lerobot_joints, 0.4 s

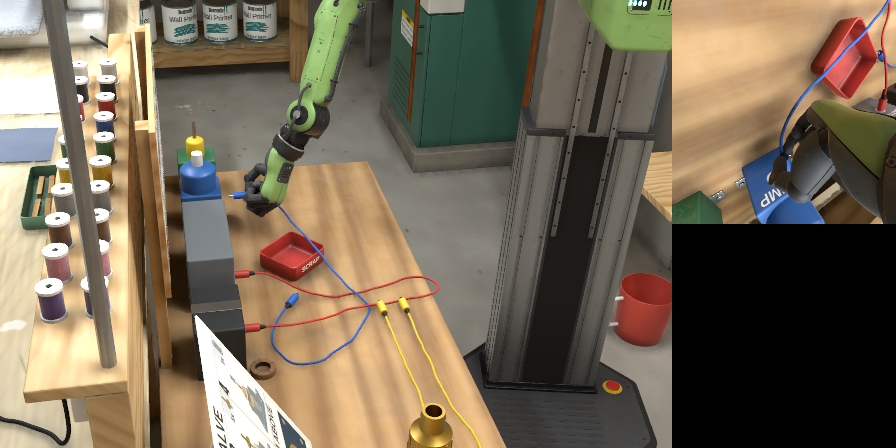R joints -60 66 74 -20 10, 68 -707 64, -27 -82 -51, 69 21 -70, 2, tips 22 34 108, 18 57 107, 7 45 63, -10 43 55. Torso joints 827. Base. Camera 1554 -469 949, -84 -3 -53, -5 100 2
{"j1.pos": -60.3, "j2.pos": 66.0, "j3.pos": 74.1, "j4.pos": -19.6, "j5.pos": 10.4, "grip.pos": 2, "thumb_x.pos": 21.6, "thumb_y.pos": 34.0, "thumb_z.pos": 107.7, "index_x.pos": 18.5, "index_y.pos": 57.2, "index_z.pos": 107.4, "middle_x.pos": 6.6, "middle_y.pos": 45.5, "middle_z.pos": 62.9, "ring_x.pos": -10.5, "ring_y.pos": 43.2, "ring_z.pos": 55.5, "t1.pos": 826.6, "forward.pos": 0.0, "left.pos": 0.0, "turn_left.pos": 0.0}

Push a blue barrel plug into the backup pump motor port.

{"j1.pos": -54.1, "j2.pos": 60.3, "j3.pos": 65.3, "j4.pos": -12.3, "j5.pos": 2.2, "grip.pos": 0, "thumb_x.pos": 20.7, "thumb_y.pos": 58.0, "thumb_z.pos": 89.7, "index_x.pos": 22.8, "index_y.pos": 37.9, "index_z.pos": 94.1, "middle_x.pos": 6.6, "middle_y.pos": 45.5, "middle_z.pos": 62.8, "ring_x.pos": -10.5, "ring_y.pos": 43.2, "ring_z.pos": 55.4, "t1.pos": 826.7, "forward.pos": 0.0, "left.pos": 0.0, "turn_left.pos": 0.0}
